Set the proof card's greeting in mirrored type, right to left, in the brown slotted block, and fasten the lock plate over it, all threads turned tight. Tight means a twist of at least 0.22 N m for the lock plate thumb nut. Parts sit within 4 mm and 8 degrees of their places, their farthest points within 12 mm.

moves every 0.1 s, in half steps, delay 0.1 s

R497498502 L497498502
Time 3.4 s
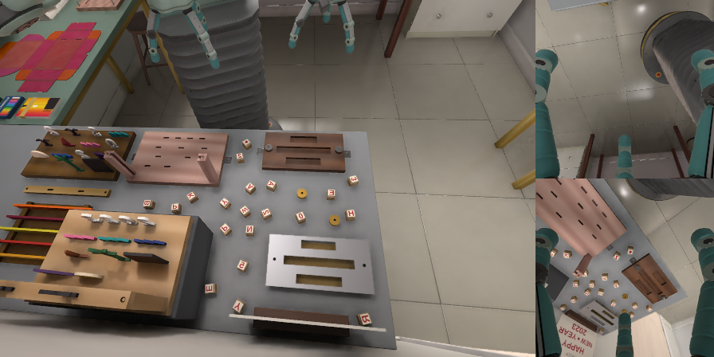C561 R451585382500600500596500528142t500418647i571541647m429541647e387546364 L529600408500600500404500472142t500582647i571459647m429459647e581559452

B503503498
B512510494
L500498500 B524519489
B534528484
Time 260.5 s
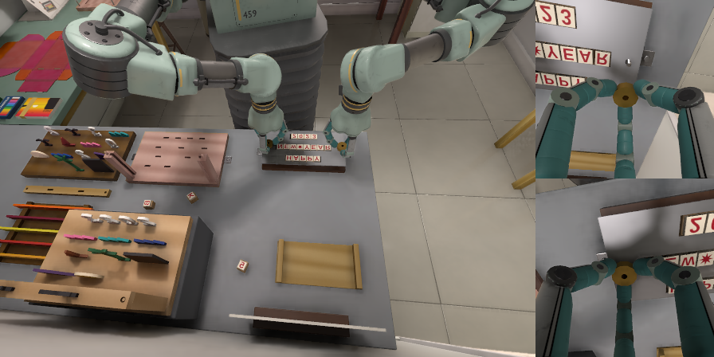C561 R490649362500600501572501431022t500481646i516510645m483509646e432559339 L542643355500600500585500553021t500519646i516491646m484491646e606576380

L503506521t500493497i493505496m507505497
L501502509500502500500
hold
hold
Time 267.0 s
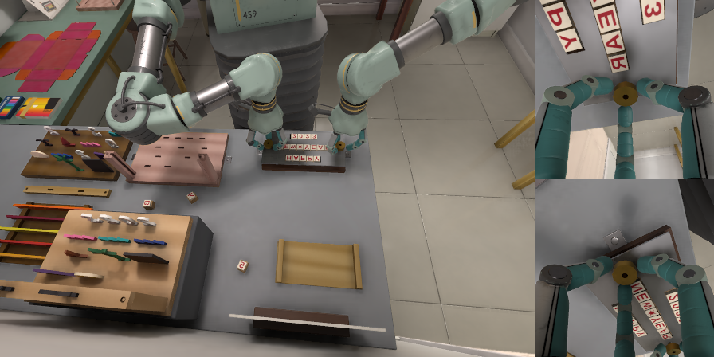C561 R490649362500600500586500552032t500476646i521512646m479512647e423597344 L542649357500600500472500596032t500524646i521488647m479488646e600556376

R498496501500428500500t500499500 L499498503500428500500i500499500
R500496500500400500500m499500500 L499496503500400500500t500501500
R498498501500380500500i500501500 L499498503500380500500
R499498503500376500500 L501498502498374501500
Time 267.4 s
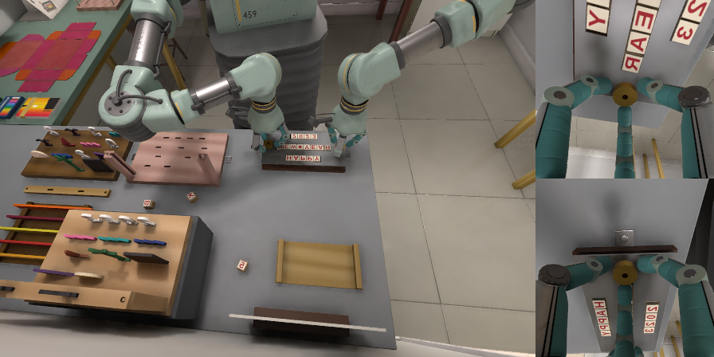C561 R490649362500600500543500590034t500475646i521512646m478512647e424590342 L542649357500600501424499565033t500525647i521488647m479488647e602560377

R499498503500374500500 L499498503500374500500
R499496503500374500500 L499496503500374500500
R499496503500374500500 L498496501500374500500
R499498503502374499500 L498498501500374500500
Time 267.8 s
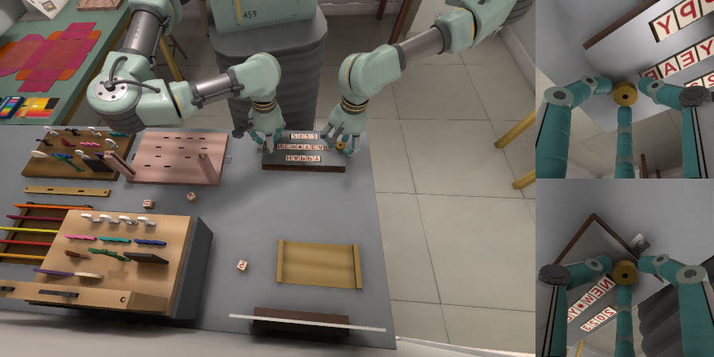C561 R490649362499600500464500593034t500475646i521513646m478512647e425580340 L542649357499600501401500490033t500525647i521488647m479488647e605567379

R499498503502374499500 L498498501500374500500
R498498501500374500500 L499498503499374498500
R498496501499374498500 L499498503499374498500
R498496501500374500500 L499498503500374500500
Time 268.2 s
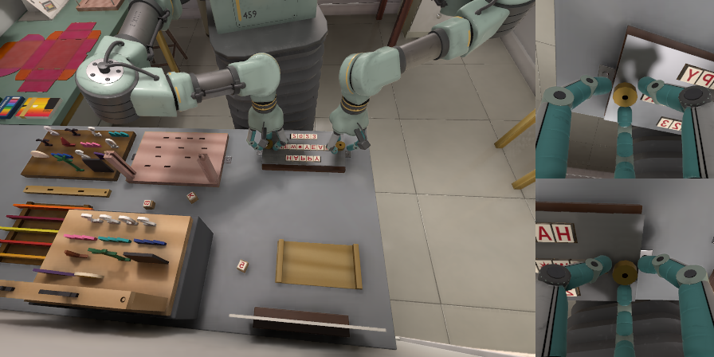C561 R490649362500600500407500538034t500475646i521513646m478512647e427572339 L542649357500600500439500420033t500525647i521488647m479488647e607574380

R498498501500374500500 L498498501500374500500
R499498503500374500500 L498498501500374500500e501534506
R499498503500374500500 L498498501500374500500
R498496501500374500500 L499498503500372500500
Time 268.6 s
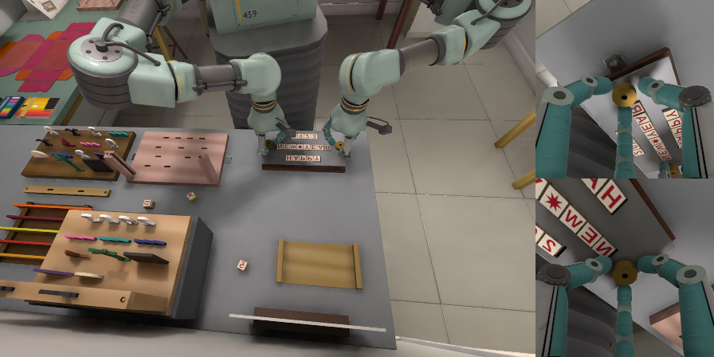C561 R490649362500600500409500458034t500475646i521513646m478512647e431563338 L542649357500600500516500401033t500525647i521488647m479488647e607581382

R498498501500374500500 L498498504500372500500
R499498503500374500500 L498498504499374498500
R499498503500374500500 L498498501499374498500
R499498503502372499500 L498498501500374500500
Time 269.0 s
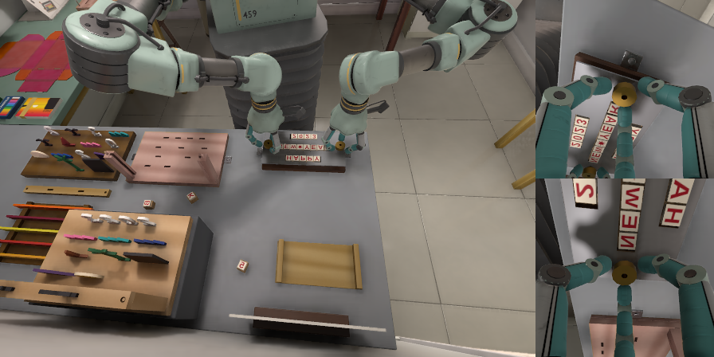C561 R491649362500600500468499405034t500475646i521513646m478512647e435555339 L542649357500600500583500445033t500525647i521488647m479488647e607588383

R498498501500374500500 L498496501500374500500
R498498501500378500500t500504500i497498500m504498500 L498496501500378500500t500496500i497502500m504502500
R498498501500394500500t500505500i496497500 L498498501500394500500t500495500i496503500
R498498501500416500500m505498500 L499500503500418500500t500495500i496503500m505503500
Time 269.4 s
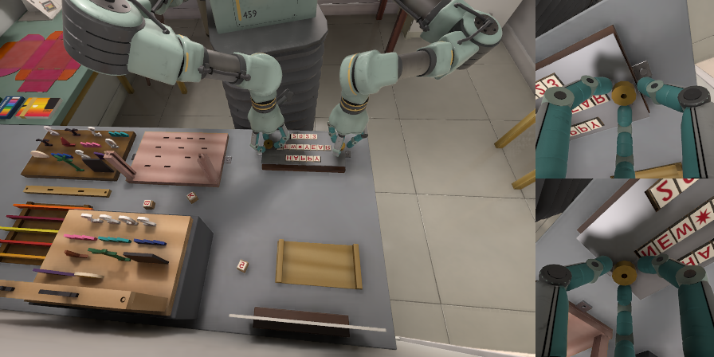C561 R490649362500600500544500410029t500478646i519512646m480511647e439548340 L542649357500600500598500519028t500522647i519489647m481489647e606596385

R498498501500450500500t500504500i496497500m504498500 L498500501500452500500t500499499i499501499m502501499
Rt500503499i497498499m504498498 L498498501t500496498i495503497m505503497
Rt500505498i494496497m507496496 Lt500495497i492503496m507504496
Rt500505497i493496496m508496495 Lt500496499i493502498m505503498
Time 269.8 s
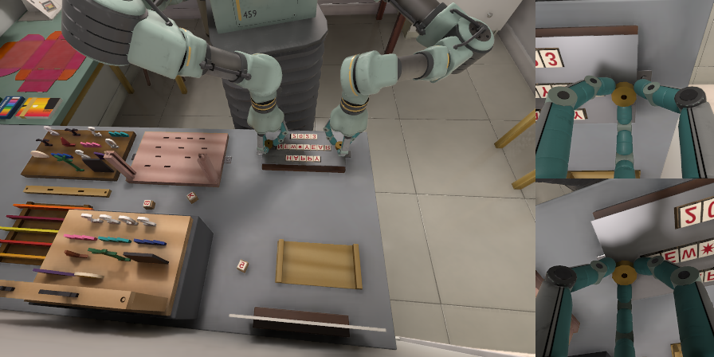C561 R490649362500600500563500422023t500480646i517510646m483510646e440546341 L542650357500600501592500540023t500519645i518491646m484490646e605598386

R499498503t500506497m508496496 Lt500496499i492503498m506504498
Lt500495499i491503497m507505497
Lt500494498i490504496m508505496
Ri494496497
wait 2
R499496503500526500500 L498496501499524498500
R499494503500554500500 L498496501499552498500
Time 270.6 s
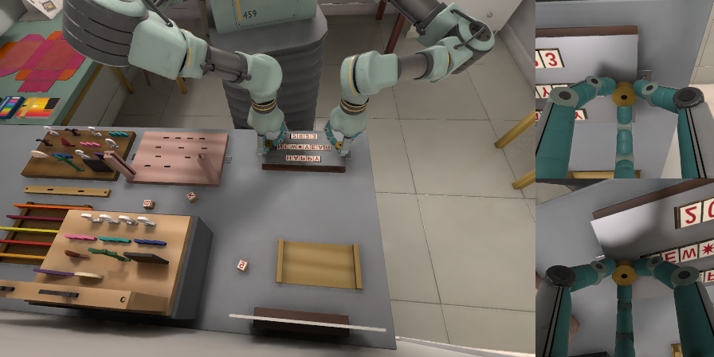C561 R490650362500600500559500419023t500481646i516509646m483510646e440547341 L542649357500600500593500536022t500519646i518491646m484491646e606597385

R499494503500588500500 L498496501500588500500
R500496504500610500500t500507497i492496496m509494496e480528493 L498496501500610500500t500493497i490505495m510504496
R500496504500624500500t500508497i490495495m510493495 L498496501498624501500t500492496i489506494m511505494
R500496504500628500500t500509496i489494494m511492494 L498496501498628501500t500491496i488507494m513506494
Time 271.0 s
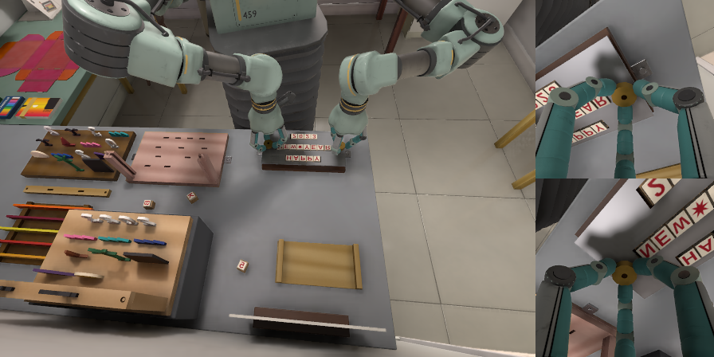C561 R490650362500600500498500400023t500481646i516509646m483510646e437552340 L542649357500600500596500472022t500519646i517491646m484491646e607591384

R499496503499628498500 L498496501500628500500
R501496502499628498500 L498496501500628500500t500493497i490506495m511504495
R499496503500628500500 L498496501500628500500t500495498i491505496m509504496
R501496502500628500500 L499496503500628500500
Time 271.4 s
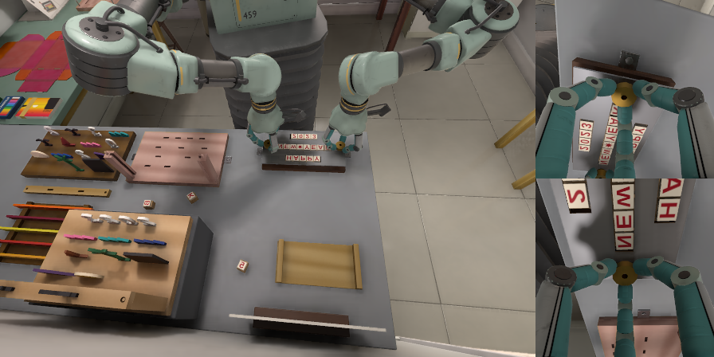C561 R490650362500600500432500426022t500482646i516510646m483510646e433558339 L542649357500600500553500416022t500519646i517491646m484491646e607586383

R501496502500628500500 L499496503500628500500i492505496m509504496
R501494502500628500500 L499496503500628500500
R499496503498628501500 L499496503500628500500
R499496503498628501500 L499496503500628500500
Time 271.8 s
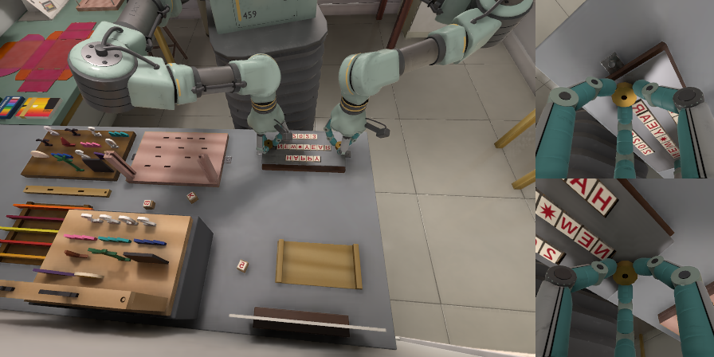C561 R490650362500600501400500500022t500482646i516509646m483510646e429567338 L542649357500600500474500403022t500519646i517491646m483491646e607578381

R499496503498628501500 L499496503500628500500e494456490
R501496502500630500500t500504498i492497496m506493496 L501496502500628500500
R501496502499630498500t500505498i491497496m507493496 L501496502499628498500
R499496503499628498500m506493497 L501496502499628498500
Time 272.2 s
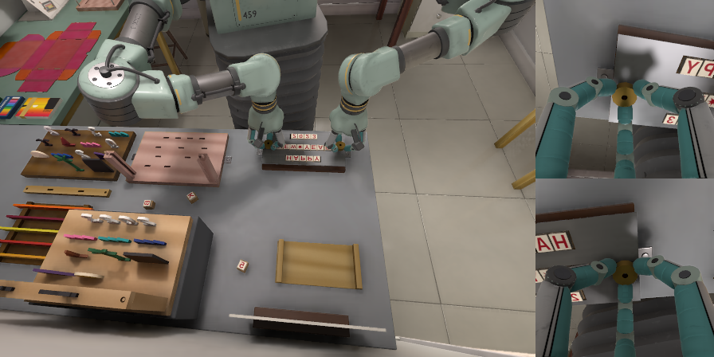C561 R490650362500600500441500581023t500481646i517510646m484510646e426578339 L542650357500600500407500463022t500519646i517491646m483491646e605569379

R499496503500628500500m508493496 L501496502500628500500t500493497i492505496m511503495
R501496502500628500500t500506497 L500498500500628500500t500492496i490506495m513504494
R501496502500628500500 L500498500500628500500t500491495i489507494m514504493
R499496503500628500500t500507497i490496496 L501496502500628500500t500491496
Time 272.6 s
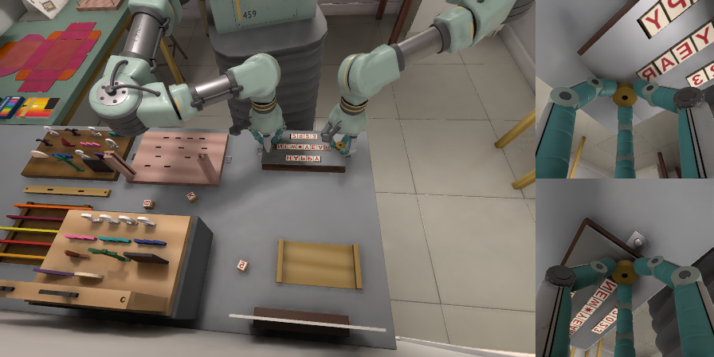C561 R491650362500600500519500598023t500481646i517509646m484509646e424588341 L542650357500600500410500543021t500519646i517492646m484491646e603562377

R499496503500628500500t500508497i489496495m509493495 L500496500500628500500
R499496503500628500500 L498496501500628500500m513504494
R499496503500628500500t500508496 L498496501500628500500
R499496503500624500500t500509496i489495494m510493494 L498496501500626500500
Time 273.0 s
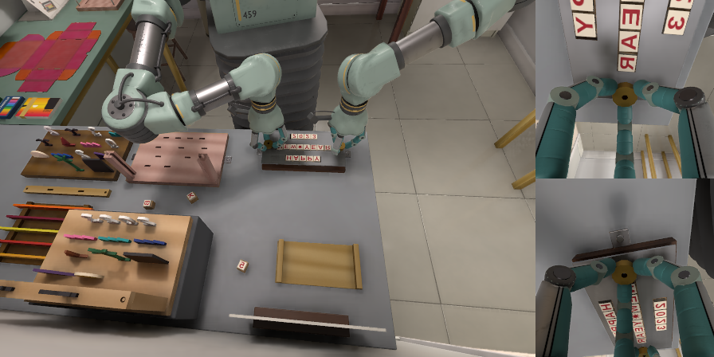C561 R491650362501600500585500552022t500481646i516509646m483509646e423597344 L542650357500600501471500596021t500519646i517492646m484491646e600556376

R499496503500606500500 L498496501500608500500
R499496503500582500500t500507497i492496496m508494496 L498496501500584500500t500493497i491504496m510504496
R499494503500542500500t500502499i497499499m503498499 L499496503500542500500t500498499i497501499m503501499
R499494503500504500500t500499500i501501500m499500500 L501494502500504500500t500501500i501500500m499500500
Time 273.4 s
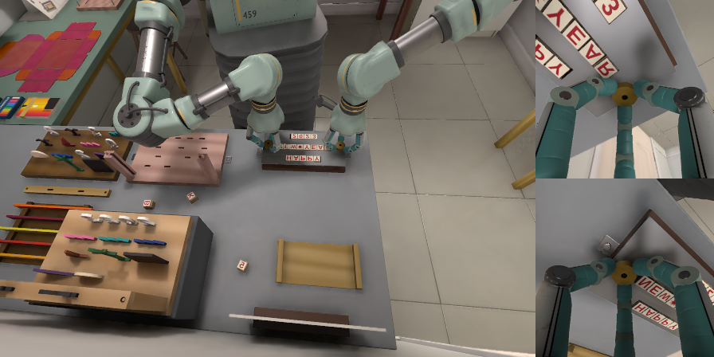C561 R491650362500600500600500499023t500480646i516509645m483509646e424603346 L542650357500600501526499596022t500520646i518492646m484491646e598552375

R499494503500468500500t500498500i502501500m498501500 L501496502500468500500t500502500i502499500m498499500
R499496503500442500500t500497500i503502500m498501500 L498496501500442500500t500503500i502499500m498498500
R498498501500412500500 L499498503500414500500
R500498500500390500500m498501500 L499498503500390500500t500501500
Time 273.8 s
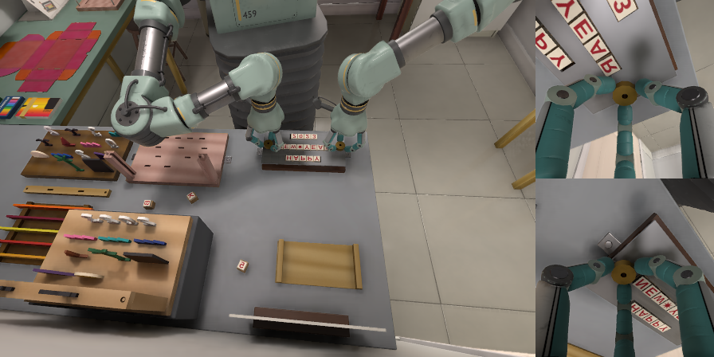C561 R491649362500600500595500532029t500477646i519511646m481510646e423599345 L542649357500600501494499600028t500523646i520491646m482489646e599554375

R498498501500378500500t500499500i502501500m498502500 L499498503500378500500t500501500i501498500m498499500
R499498503500376500500t500499500i502501501 L499498503499374498500m498499500e512526505
R499498503500374500500 L499498503499374498500t500502500i501497500m498499500
R499496503500374500500t500499500 L499498503500374500500
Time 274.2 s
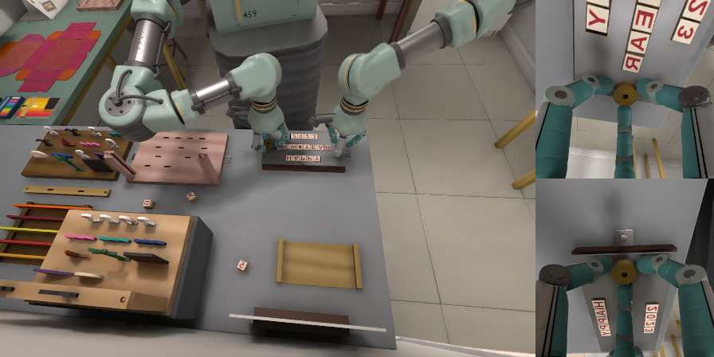C561 R491649362500600500543500590033t500476646i521512646m479512646e424590342 L542649357500600501424500566031t500524646i521489646m480488646e602560377

R498496501500374500500 L499498503498374501500m499499500
R498496501500374500500 L498498501498374501500
R499498503500374500500 L498496501500374500500t500500501
R499498503500374500500 L499498503500372500500
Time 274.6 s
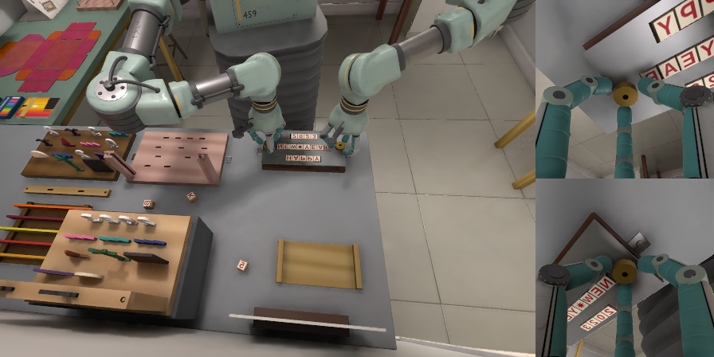C561 R491649362500600500474500596034t500475646i521512647m479512646e425583340 L542649357500600500400500500033t500525646i521488646m479487646e604565378

R499498503499374498500 L499498503500372500500
R498496501499374498500 L498498504500374500500
R498496501500374500500 L498496501500374500500
R498498501500374500500 L498498501500374500500
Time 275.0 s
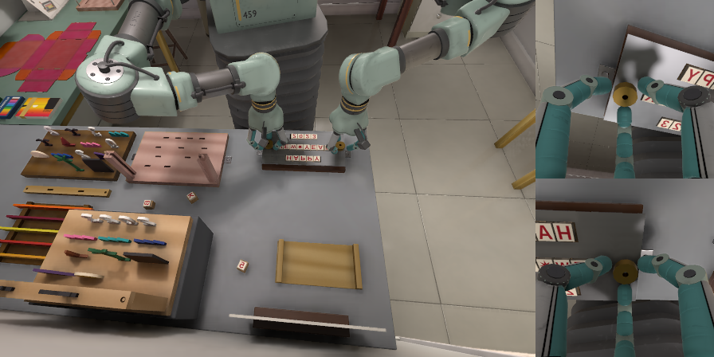C561 R491649362500600500407500538034t500475646i521512647m479512646e428571339 L542649357499600500440500420033t500525647i521488646m479487646e607574380

R499498503500374500500 L498498501500374500500
R499498503500374500500 L499498503500374500500
R499496503500374500500 L499498503500374500500
R498498501500374500500 L499498503499374498500
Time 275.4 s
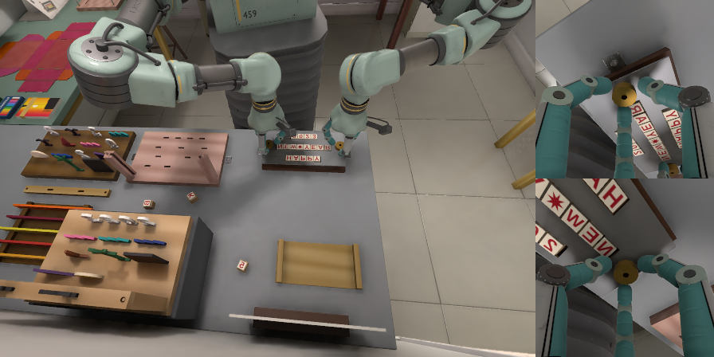C561 R491649362500600500409500458034t500475646i521512647m479512646e431563338 L542649357499600500517500401033t500525647i521488646m479487646e607581382

R498498501500374500500 L498498501500374500500e499532505
R498498501500374500500 L497496502500374500500
R498498501500374500500 L498498501500374500500
R499498503500374500500 L498498501500374500500
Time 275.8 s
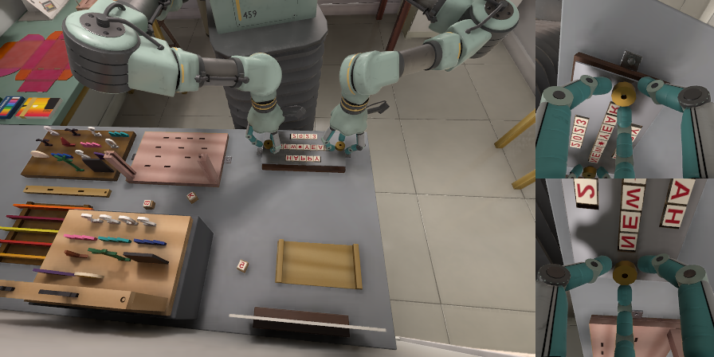C561 R491649362500600500468500405034t500475646i521512647m479512646e435555339 L542649357500600500583500445033t500525647i521488646m479487646e607587383

R499498503500374500500 L498498501500374500500
R499496503500376500500t500503500i496498500m503498500 L498498501500376500500t500495500i497502501m502502501
R498498501500394500500t500504500i496497500m504498500 L499498503500394500500t500494500m503502501
R498498501500418500500i496497500m504498500 L499498503500418500500t500494499i496502500m504503500
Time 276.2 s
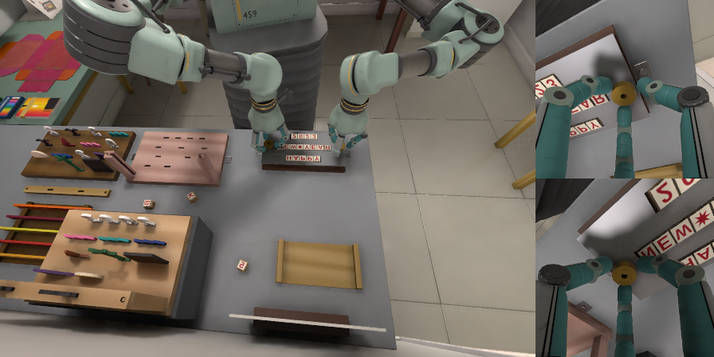C561 R491649362500600500544500410029t500478646i519511647m481511646e439548340 L542649357500600500598500519029t500521647i520489647m480488647e606595385

R498498501500452500500t500504500i497498500m504498500 L497498502500452500500t500498499i498501499m502501499
R498498501500478500500t500501500i497499499m502499499 Lt500495498i494504497m506503497
Rt500504498i494497497m507497497 Lt500492496i489506495m509505495
Lt500494498i493503498m505503498
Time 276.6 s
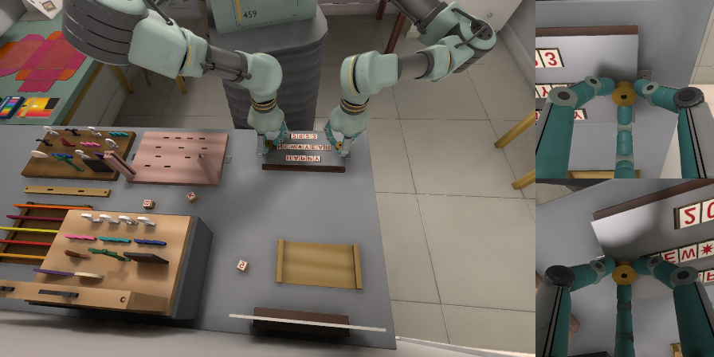C561 R491649362500600500563500422025t500479647i517510647m481510647e440546341 L542650357500600500592500540023t500520646i518490646m483490646e606597386

R499498503t500505497i493496496m508497496 Lt500493498i493503497m505503498
R499498503500504500500t500506498i492495496m510496496 L498496501499504498500t500492497i491504496m507504497
R499498503500526500500e500504500 L498496501499524498500t500491496i489505495m509505496
R499498503500554500500i493496497 L498496501500552500500t500490495i488506494m510506495
R499498503500586500500t500507497i492496496m510496495 L498496501500586500500t500492497i491505496m507504497
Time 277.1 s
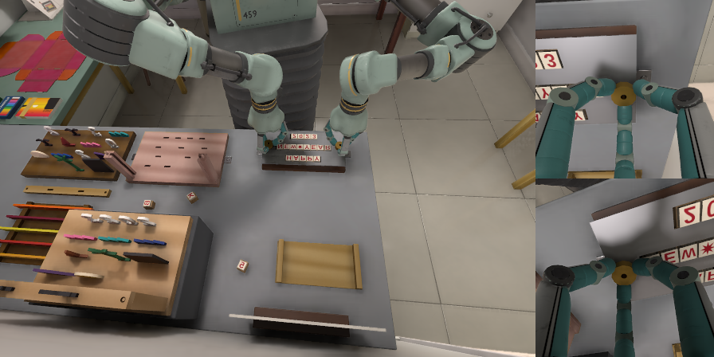C561 R491650362500600500555500416023t500480646i516508646m483510646e440547341 L542650357501600500595499531022t500519646i517490646m484491645e606596385

R499498503500610500500t500508496i490495495m511494494 L498496501500610500500t500492496i491507495m509504496
R499498503500624500500t500509496i488495494m512493493 L498496501500624500500t500493497i493507496m508502497
R499498503499628498500m512492494 L498496501500628500500
R499498503499630498500 L499496503500628500500
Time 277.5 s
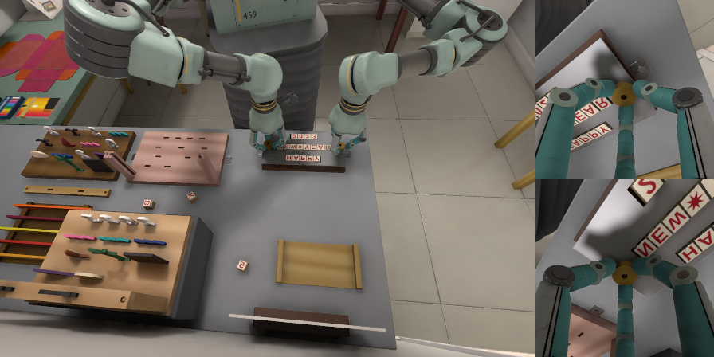C561 R491650362499600500489500401022t500481645i516508646m483510646e436554339 L542650357500600500593500462022t500518646i517489646m483492645e607589383

R499498503500630500500t500506497i490496495m510493495 L499496503500628500500
R499498503500628500500t500507497i489495495m511492494 L499498503500628500500
R499498503500628500500t500508497i488495494m512492494 L499498503500628500500
R499498503500628500500t500506497i490496495m510493495 L499498503500628500500
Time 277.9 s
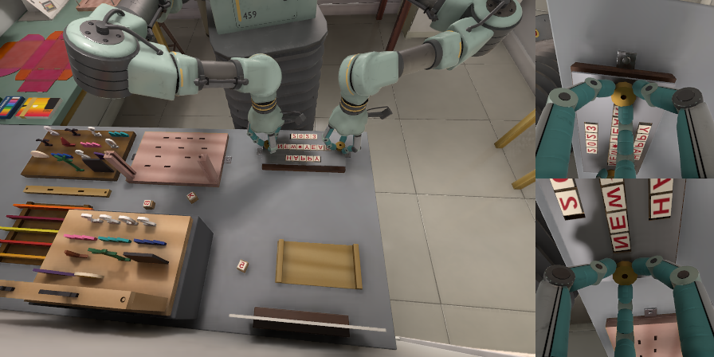C561 R491650362500600500419500442022t500481645i516508646m483510646e431562339 L542650357500600500535500406022t500518646i517489646m483492646e607581382

R499498503500628500500t500507497i488495495m511492495 L499496503500628500500
R499498503500628500500t500506497i489496495m509493495 L501496502500628500500t500492497i492509496m511503496
R499498503500628500500t500507497i488495494m510492494 L501496502500628500500t500491496i491510495m512503495
R499498503500628500500t500506497i489496495m509493495 L501498502499628498500t500490495i490511494m514504494
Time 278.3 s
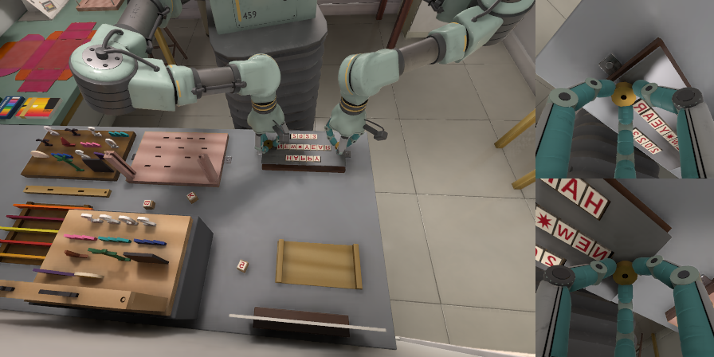C561 R490650362500600500402500520022t500481645i517509646m484510646e427571339 L542650357499600500455500411022t500518646i516490646m483492646e607574380

R499498503500628500500t500507497i487495495m510492495 L501498502499628498500i490510494
R499498503500628500500t500508496i487495494m510492494 L501498502500628500500
R501498502500628500500t500507497i488496495m509493495 L503496501500628500500m513503494
R501498502500628500500t500508496i487496494m511493494 L502496499500628500500e487456489
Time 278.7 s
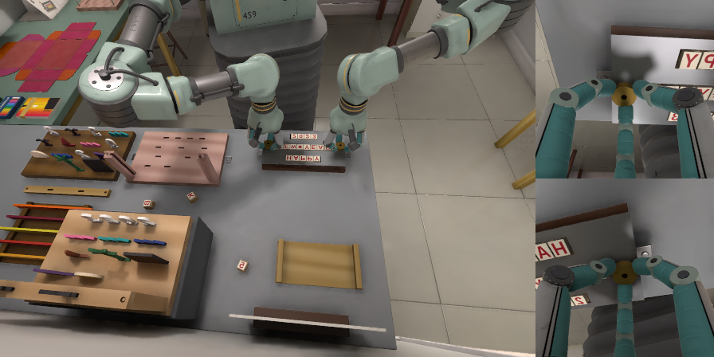C561 R490650362500600500449500586022t500480645i516508646m484510646e425581340 L542650357500600501404500473021t500519646i517490646m484492646e605568378

R501498502500628500500t500507497i488496495m509494495 L500498500500628500500
R501498502500628500500t500508496i487496494m511493494 L500498500500628500500
R501498502500628500500 L500498500498628501500
R501498502500628500500 L500496500498628501500
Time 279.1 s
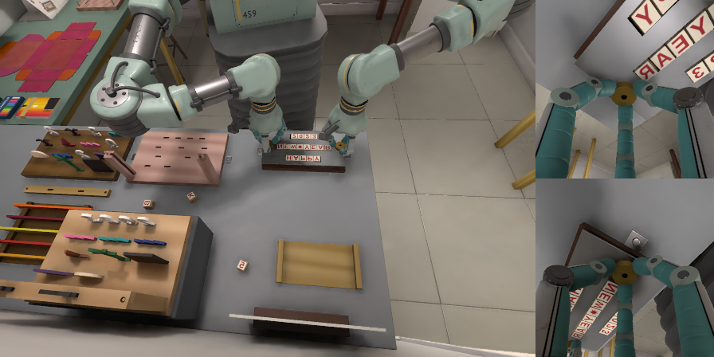C561 R490650362500600500518500598022t500480645i516508646m484510645e424588341 L542650357500600501410500543021t500519646i517491646m484492645e603562377

R501498502500628500500 L499496498500628500500
R501498502500628500500 L499498498500630500500
R501498502500626500500 L497498499500626500500
R501498502500608500500 L498496501500608500500
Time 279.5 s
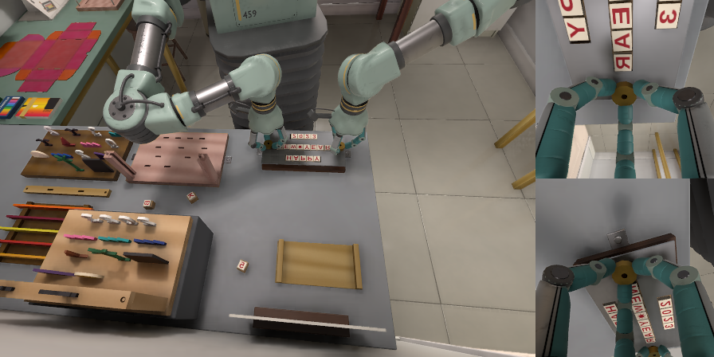C561 R490650362500600500590499544022t500480645i516508646m484509645e423599345 L542650357500600501481499598021t500519646i517491646m484492645e599554375

R501498502500582500500t500507498i490497496m508495496 L498496501500582500500t500492497i492507496m510502496
Rt500502499i497499499m503498499 Lt500497499i497503499m503501499
R499496503498504501500t500499500i501500500m500501500 L498496501498504501500t500501500i501500500m499500500
R499496503498468501500t500498500i502501500m498501500 L498496501500468500500t500502500i502499500m498499500
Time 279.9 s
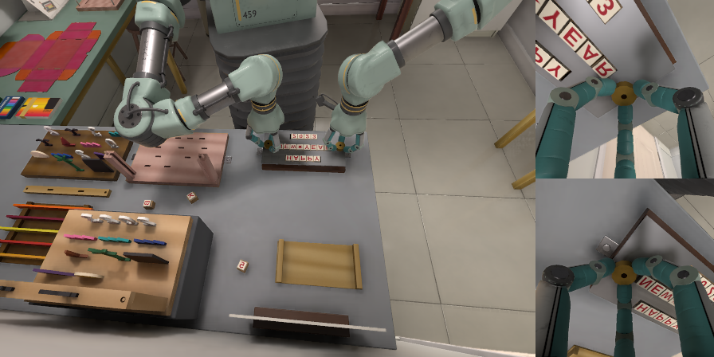C561 R491650362500600500600500499023t500479646i517508646m483509646e424603346 L542650357500600501526499596022t500520646i518491647m484492646e598551375

R499496503500440500500i502502500m498501500 L498496501500442500500t500503500i503498500m498498500
R499498503500412500500i501501500 L498498501500414500500m498498500
R498498501500390500500 L499498503499392498500
R498498501500378500500i502502500m499501500 L498498504500378500500t500501500m498499500
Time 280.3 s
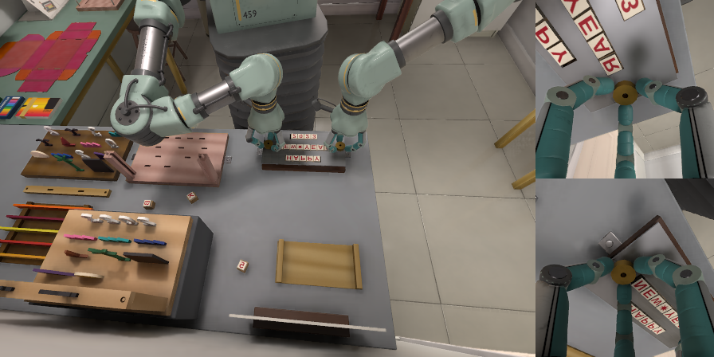C561 R491650362500600500591500540028t500478646i519510646m481510646e424597344 L542650357500600500485500599029t500523647i520489647m481490646e600555376

R498496501500376500500 L499498503500374500500t500501500i501499500m498499501
R499498503500374500500 L499498503500372500500t500502500m498498501
R499498503500374500500t500499500i501501500m499501500 L499498503500374500500
R499498503500374500500t500498501i501501501m499501501 L499498503500374500500
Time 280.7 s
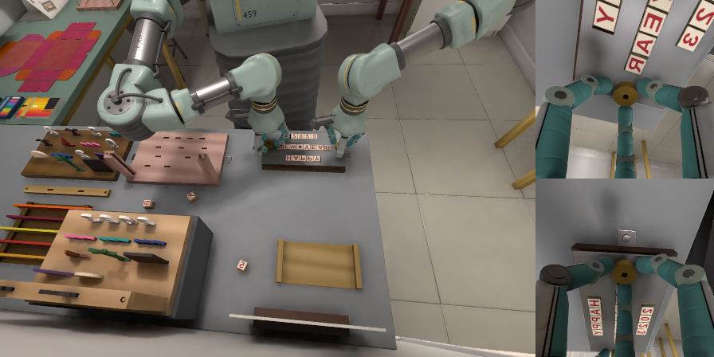C561 R491650362500600500534500594030t500478646i520511646m480511646e424588341 L542650357500600501418499557032t500524647i521488647m479489646e603562377

R498496501500374500500m498501501 L499498503500374500500
R498496501500374500500 L498496501499374498500e508530505
R499496503500374500500t500499500 L498496501499374498500
R499498503500374500500 L498498501500374500500
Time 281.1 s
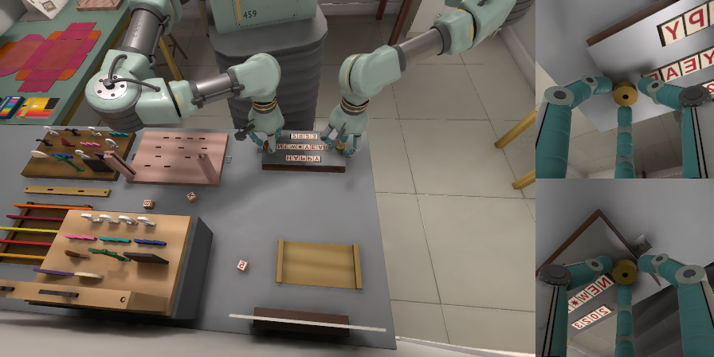C561 R491650362500600500464500593033t500476646i521512647m479512647e425580340 L542650357500600501401500490033t500525647i522488647m479488647e605567378

R499498503500374500500 L499498503500372500500
R498498501500374500500 L499498503500372500500
R498496501500374500500 L499498503499374498500
R498496501500374500500 L499498503500374500500
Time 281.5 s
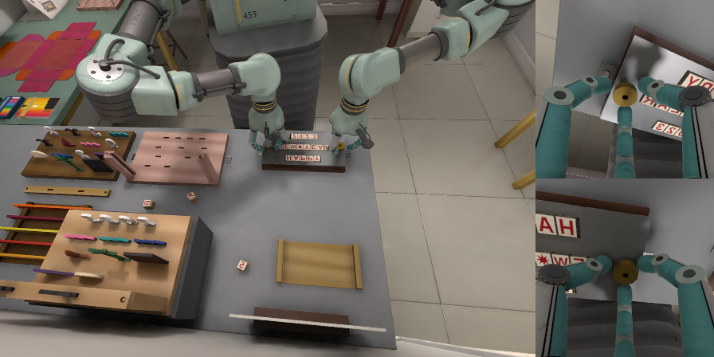C561 R491650362500600500404500528034t500475646i521512647m478512647e428569339 L542649357500600500448500414033t500525647i522488647m479488647e607575380

R499498503500374500500 L497498502500374500500
R499498503500374500500 L498498501498374501500
R499498503500374500500 L498498501499374498500
R498498501500374500500 L499498503500374500500
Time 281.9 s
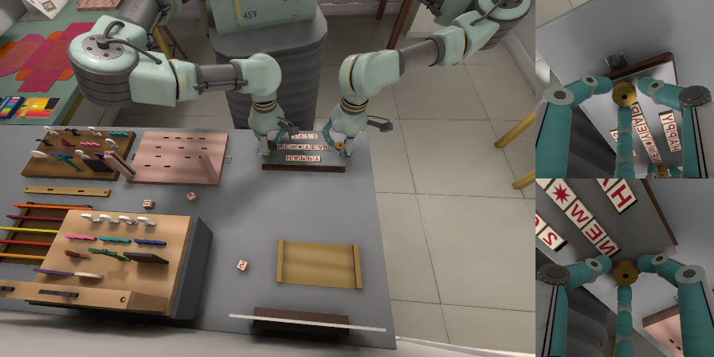C561 R491650362500600500414500449034t500475646i521512647m478512647e432561339 L542650357499600500527500404033t500525647i522488647m479488647e607583382

R498498501500374500500 L498498501500374500500
R498498501500374500500e525454506 L498498501500374500500
R499496503500374500500 L498496501500374500500e494534506
R498496501500374500500 L499496503500374500500
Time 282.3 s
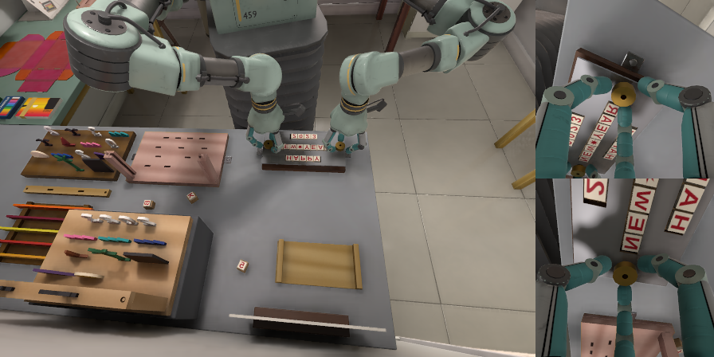C561 R491650362500600499478499402034t500475646i521512647m478512647e437552340 L542650357500600500589500454033t500525647i522488647m479488647e607590384

R499496503500376500500t500504500i496498500m504498500 L499498503500376500500t500496500i496502500m504502500
R498500501501394502500i495497500m505498500 L498500504500394500500t500495500i495502500
R498500501500418500500t500504501i495497500m505497500 L497500502500418500500t500495500i495502500m504503500
R498500501500452500500t500504501 L498498501499452498500t500499499i498501499m502501499
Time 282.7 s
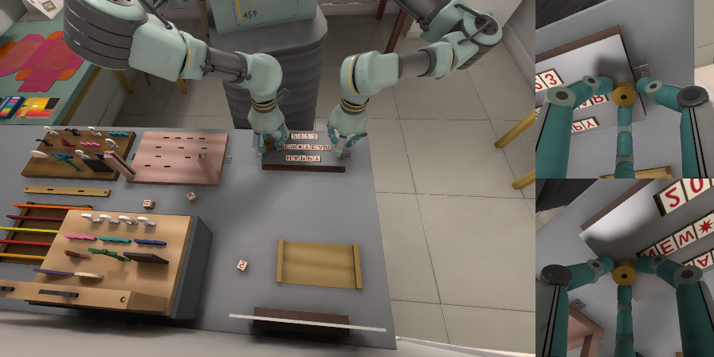C561 R491650362500600500550500414027t500478646i518510647m482511647e441546341 L542650357500600500597500526027t500521647i519489647m482489647e606596385

Rt500503499i496498498m504497498 L498498501t500497498i494503497m506503497
Rt500506496i492495495m509496495 Lt500493496i490506494m510506494
R498498501500500500500t500506496i491495495m511495495 L498498501500500500500t500491496i487507493m513508493
Ri493496496m509496496 Lm512507494
